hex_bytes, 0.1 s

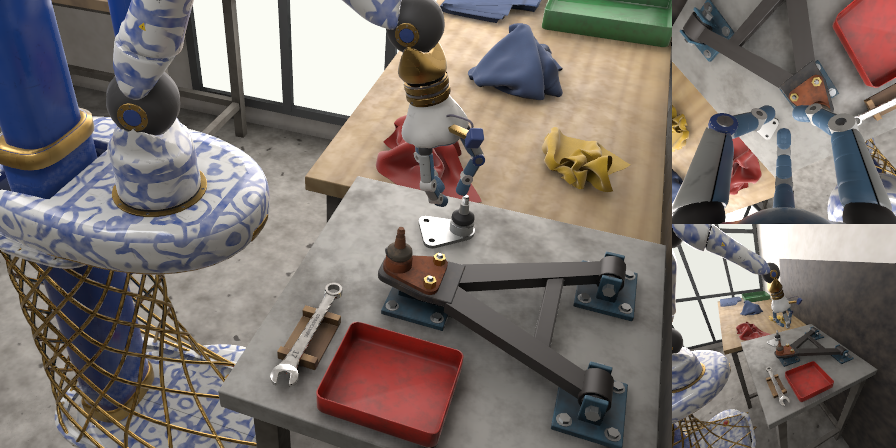R 164 604 837, 25 97 -8, -97 25 -2, 24, tips 0 -20 147, 18 10 146, -18 10 146. Base. Camera 801, 0 62 78, 100 0 0

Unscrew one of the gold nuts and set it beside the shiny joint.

7F781184D72C7D1894D23800800800800800800800800800800800800
